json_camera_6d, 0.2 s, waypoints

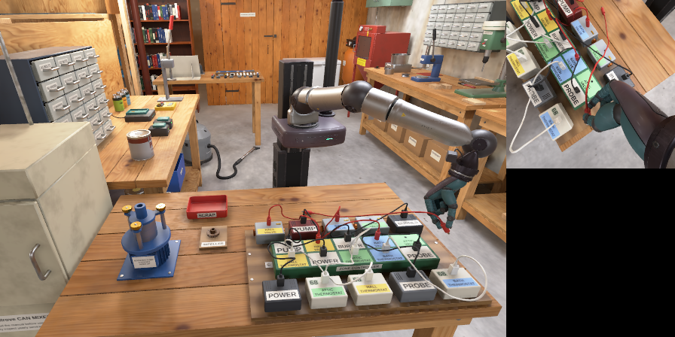R 537 156 845, 4 98 -19, -53 18 83, 2, tips 15 34 124, 16 58 126, 7 45 63, -10 42 56, -22 41 51. Base. Camera 670, -1 -89 -45
{"arm": {"position": [0.537, 0.156, 0.845], "rotation": [-0.845, -0.067, -0.531, -0.534, 0.180, 0.826], "gripper": 0.002, "thumb": [0.015, 0.034, 0.124], "index": [0.016, 0.058, 0.126], "middle": [0.007, 0.045, 0.063], "ring": [-0.010, 0.042, 0.056], "little": [-0.022, 0.041, 0.051]}, "base": [0.000, 0.000, 0.000]}

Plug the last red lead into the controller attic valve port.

{"arm": {"position": [0.513, 0.120, 0.847], "rotation": [-0.639, -0.146, -0.755, -0.769, 0.119, 0.628], "gripper": 0.000, "thumb": [0.016, 0.049, 0.119], "index": [0.018, 0.043, 0.120], "middle": [0.006, 0.045, 0.062], "ring": [-0.010, 0.042, 0.056], "little": [-0.021, 0.041, 0.051]}, "base": [0.000, 0.000, 0.000]}
